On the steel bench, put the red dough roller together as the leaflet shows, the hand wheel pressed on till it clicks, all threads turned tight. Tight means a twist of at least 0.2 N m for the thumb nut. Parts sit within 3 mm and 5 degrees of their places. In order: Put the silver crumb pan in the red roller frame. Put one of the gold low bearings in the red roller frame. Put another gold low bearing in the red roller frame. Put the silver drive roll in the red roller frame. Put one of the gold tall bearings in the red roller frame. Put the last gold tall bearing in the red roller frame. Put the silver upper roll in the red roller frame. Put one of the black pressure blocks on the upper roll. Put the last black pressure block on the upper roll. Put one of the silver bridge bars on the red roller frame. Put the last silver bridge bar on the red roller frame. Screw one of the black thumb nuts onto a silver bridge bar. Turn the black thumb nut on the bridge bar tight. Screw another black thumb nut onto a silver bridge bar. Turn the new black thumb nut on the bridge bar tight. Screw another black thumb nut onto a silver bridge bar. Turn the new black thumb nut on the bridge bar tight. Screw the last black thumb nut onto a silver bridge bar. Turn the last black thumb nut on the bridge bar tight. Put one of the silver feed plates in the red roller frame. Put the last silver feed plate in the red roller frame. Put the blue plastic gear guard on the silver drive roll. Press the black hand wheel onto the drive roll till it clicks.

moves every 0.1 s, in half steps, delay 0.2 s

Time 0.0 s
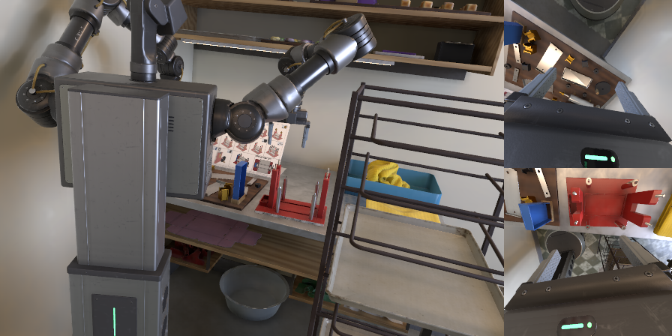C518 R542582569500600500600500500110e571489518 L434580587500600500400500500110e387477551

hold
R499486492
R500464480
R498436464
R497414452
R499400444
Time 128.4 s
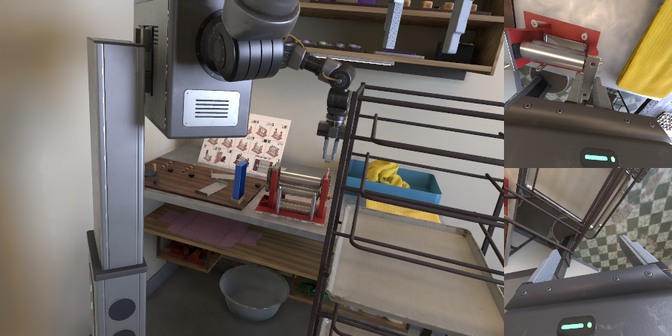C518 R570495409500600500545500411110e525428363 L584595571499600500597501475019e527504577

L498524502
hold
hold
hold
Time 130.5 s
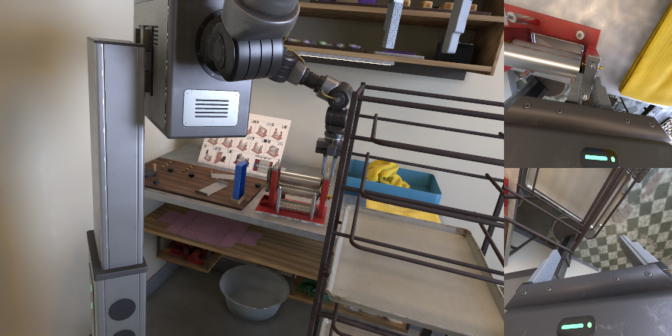C518 R570495409500600500545500411110e525428363 L584608571500600500597500475019e527513575

hold
hold
L500500500
L500496500500498500500
L498478502500494500500
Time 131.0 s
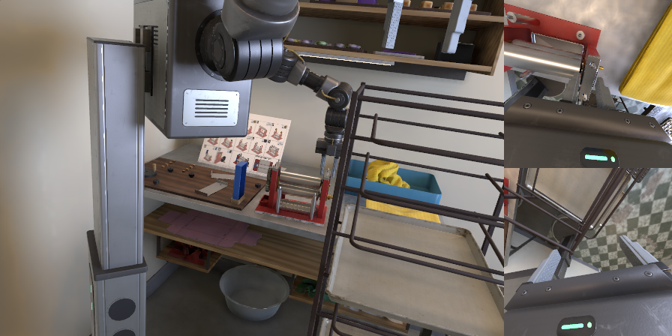C518 R570495409500600500545500411110e525428363 L584608571500600500597500475029e527513575

L493458507500488500500
L474448525500474500500
L452452545498458500509e457462579
L430468567498446500500e441466596
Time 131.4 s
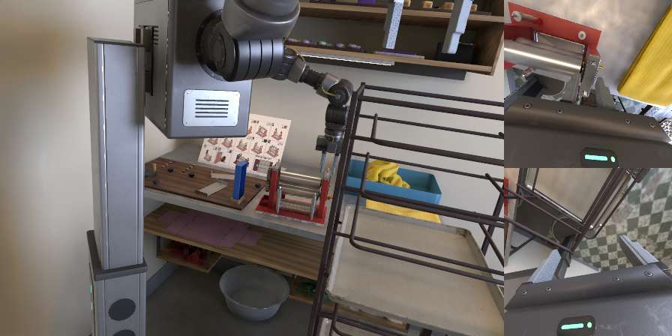C518 R570495409500600500545500411110e525428363 L582601573500600501599500484029e525509580

L417486578498440500500e431478599
L411504581498438500500
L413512581498436500500
L413522579500436502500
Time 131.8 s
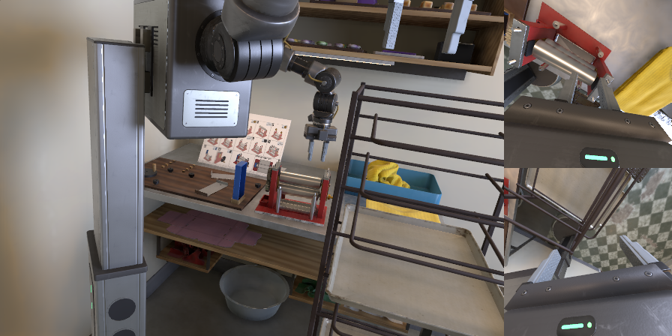C518 R570495409500600500545500411110e525428363 L569597585501600500598499518038e511505599

L415528579500438502500
L415536577500438500500
L419540576500438500500
L417548576500436500500e422528544
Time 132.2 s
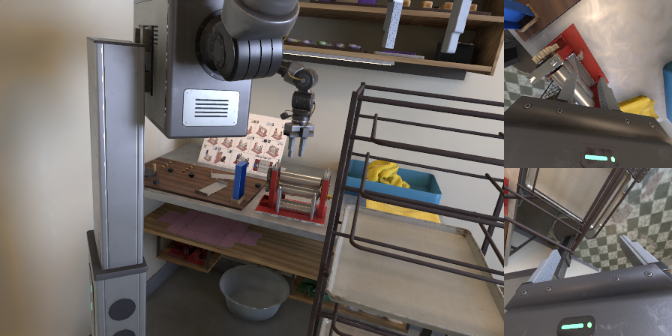C518 R570495409500600500545500411110e525428363 L550602603500600500579500562038e495510613

L421554574498436500500e427528535
L426562568498438500500e430538527
L434570563500438500500e439550516
L443582552500440500500e456556506
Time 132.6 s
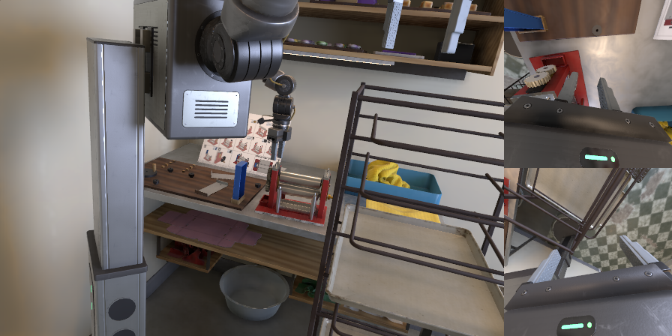C518 R570495409500600500545500411110e525428363 L536611616500600500549500587038e480516620

L456588541500444500500
L472584525502454500500
L487572513502468500500
L496552504
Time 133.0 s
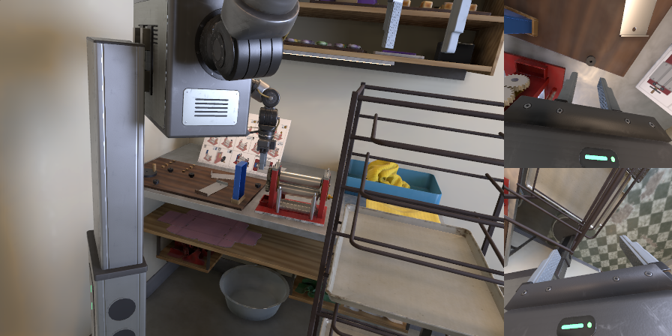C518 R570495409500600500545500411110e525428363 L525630626500600500507500600038e474527620

L500534500
hold
L500506498500500500500
L500500500
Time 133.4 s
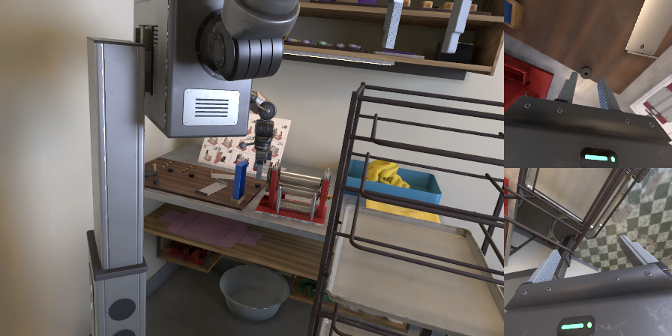C518 R570495409500600500545500411110e525428363 L524638626500600500501500600038e475532617

hold
hold
L502518496
L501534494
L501542494
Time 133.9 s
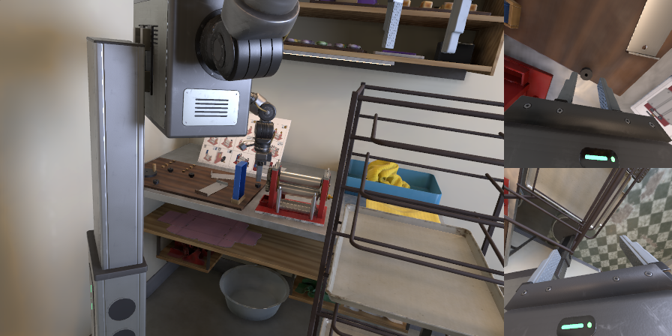C518 R570495409500600500545500411110e525428363 L524638626500600500501500600038e476533617

L500534498
L500520500
hold
hold
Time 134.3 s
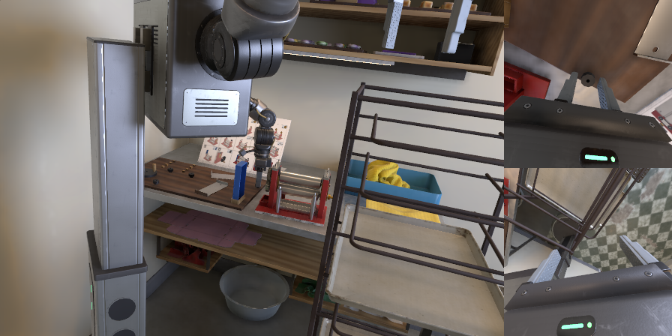C518 R570495409500600500545500411110e525428363 L524646625500600500501500600038e478537614

L500500498500500498462
hold
L500500500500500500500
hold
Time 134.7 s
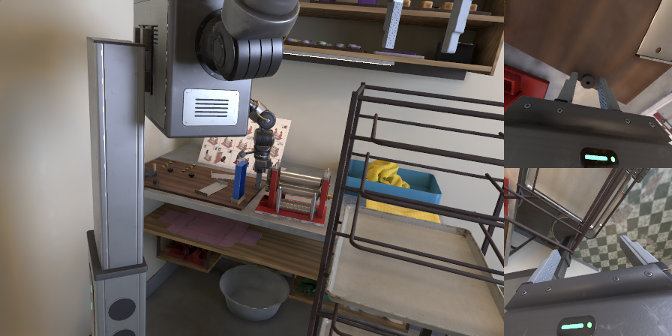C518 R570495409500600500545500411110e525428363 L525646625500600500501500600027e478538614

hold
hold
L504478496500498500500
L513454489500494500500
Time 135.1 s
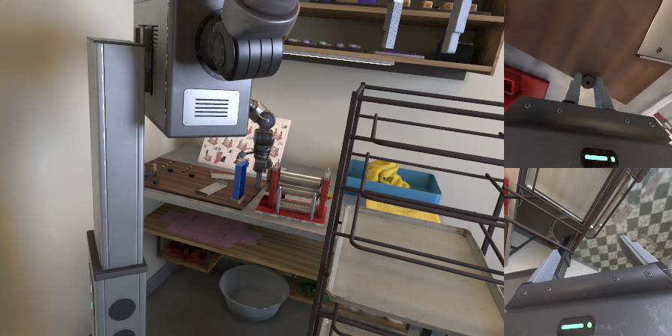C518 R570495409500600500545500411110e525428363 L525646625500600500501500600024e478538614

L534432475500486500500
L554424459500480500500e528464501
L567422447500476500500e544462494
L573422445500476500500
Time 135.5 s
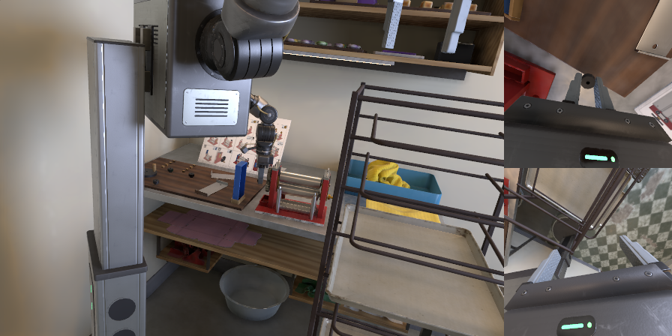C518 R570495410500600500545500411110e525428363 L530634621501600500492500600024e479532616

L575424442500476500500
L575426442500476500500
L575428440500474500500
L577428440498474502500e576452460
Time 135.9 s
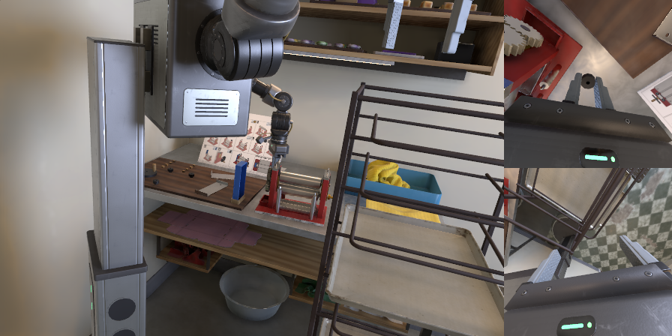C518 R570495409500600500545500411110e525428363 L545619610501600500476500597024e489526613

L577430440498476502500e582434456
L579428440500476500500e580424452
L577432440500476500500e573426445
L577432440500476500500e572430435
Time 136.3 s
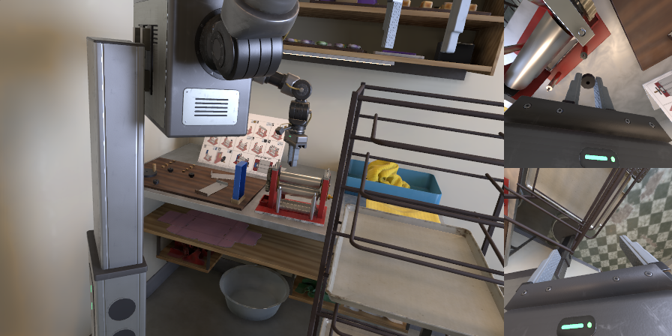C518 R570495410500600500545500411110e525428363 L558607600500600500461500592024e504514605

L577436440500476500500e571448427
L575440442500476500500e567458421
L569450447500478500500e558466418
L562464452500482500500
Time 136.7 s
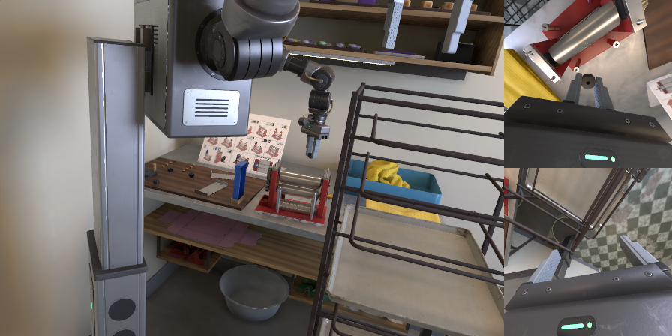C518 R570495409500600500545500411110e525428363 L574594588500600500446500584024e519503591

L545498465500488498500
L526530479500492498500
L510550495
L502548500
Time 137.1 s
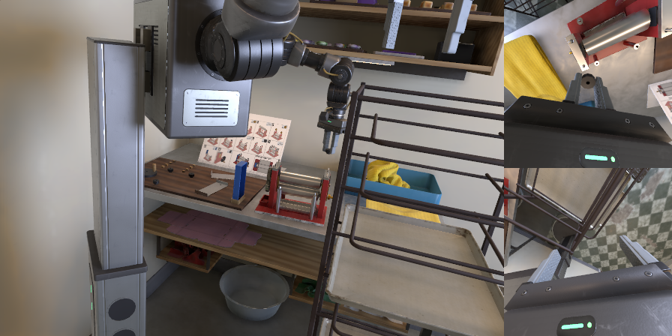C518 R570496409500600500545500411110e525428363 L585591579500600500437500577024e527503578

L500538502
L500524500
hold
hold
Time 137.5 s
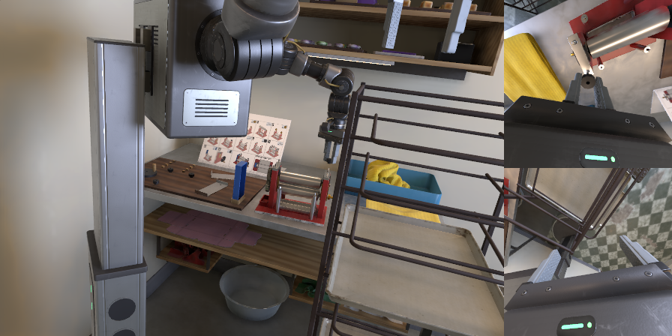C518 R570495410500600500545500411110e525428363 L586598579501600499436501577024e528509576

L500500500
hold
hold
hold
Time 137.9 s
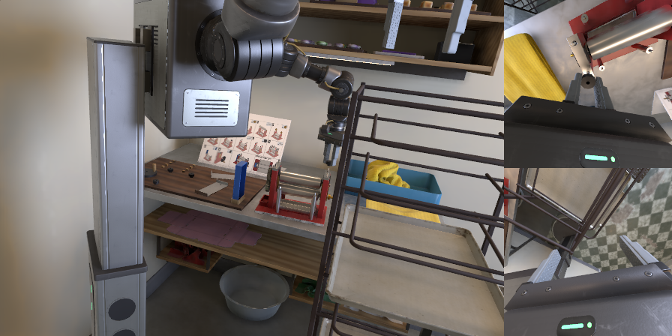C518 R570495409500600500545500411110e525428363 L586599579501600500436501577024e528509576

hold
hold
L500506500500500502500
L500514500
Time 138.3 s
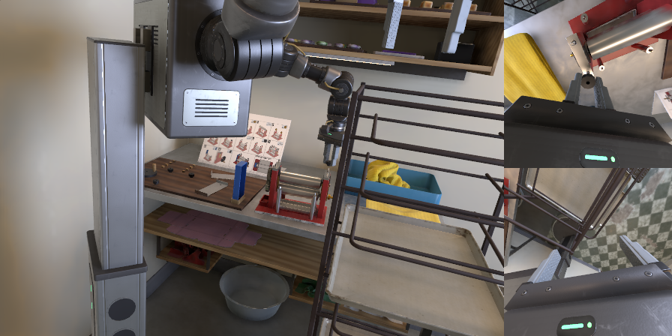C518 R570495409500600500545500411110e525428363 L586599579501600500436501577024e528509576

L500518500
L500514500
L500508500
hold
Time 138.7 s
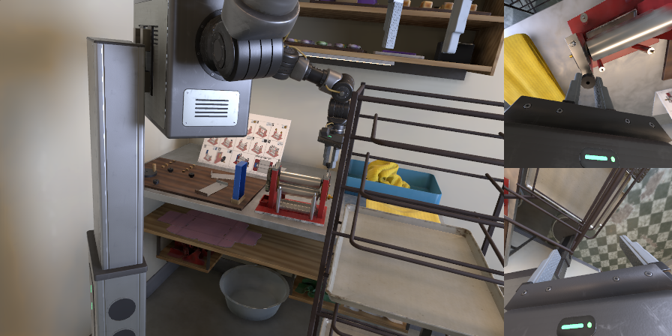C518 R570495409500600500545500411110e525428363 L586602579500600500436500577024e528511573

hold
hold
L500502500
L500508500
L500510500
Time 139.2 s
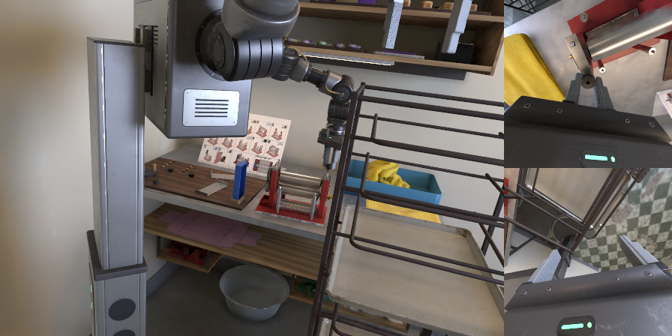C518 R570495409500600500545500411110e525428363 L586602579500600500436500577024e528512573

L500510500502508500500
L500506502502546500500
L500504502500588500500
L500504502500614502500
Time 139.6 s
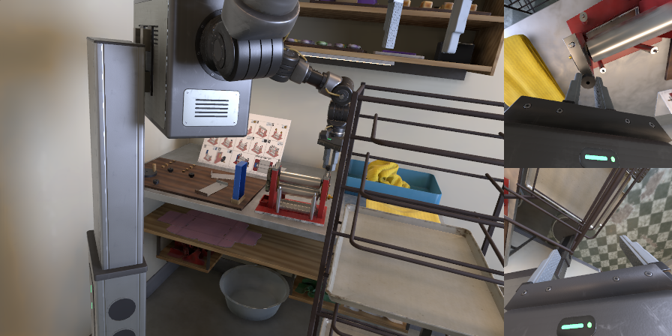C518 R570495409500600500545500411110e525428363 L586604579500600500452500588024e529512572

L498504502500620502500
L498504502500620500500e500492504
L498504502500618500500
L500504502500620502500e502498496
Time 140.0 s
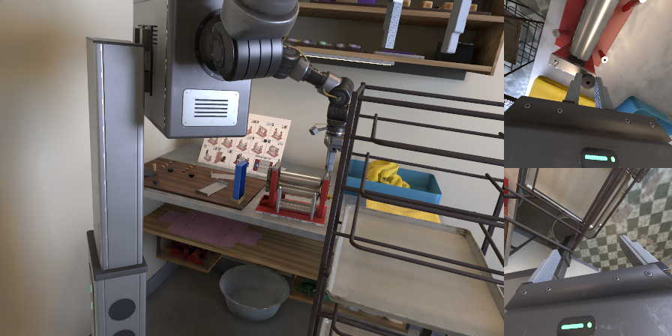C518 R570495409500600500545500411110e525428363 L586604579500600500531500595024e529509573

L500504502500620502500e504502496
L500504502500620500500e500504500
L500504502500620500500e500502500
L500504502500620500500e502506498
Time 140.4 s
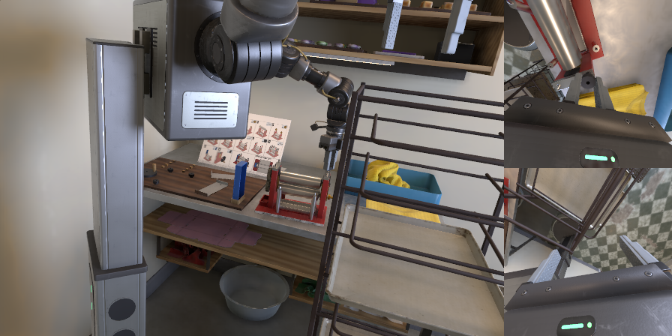C518 R570495409500600500545500411110e525428363 L586604579500600500585500552024e529509573

L500504502500620502500
L500504502500620502500e501502494
L500504502500622500500e500506500
L500504502500620500500
